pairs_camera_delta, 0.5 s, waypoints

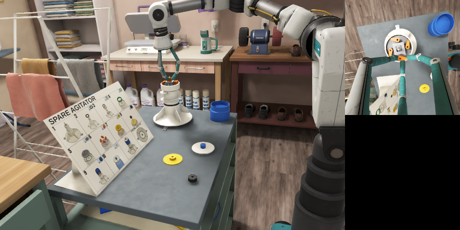R -21 -172 1258, 14 85 51, 52 38 -77, 14, tips 0 -19 199, 17 10 199, -1 1 198. Base. Camera 586, -7 -91 -41

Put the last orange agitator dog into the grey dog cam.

position x=+0 y=+1 z=-1 rotation rx=+0.0 ry=+0.0 rz=+0.1 grip=-14 thumb thumb_x=+0 thumb_y=+5 thumb_z=-1 index index_x=-7 index_y=-8 index_z=-3 middle middle_x=+2 middle_y=-1 middle_z=-1 | base forward=+0 left=+0 turn_left=+0.0
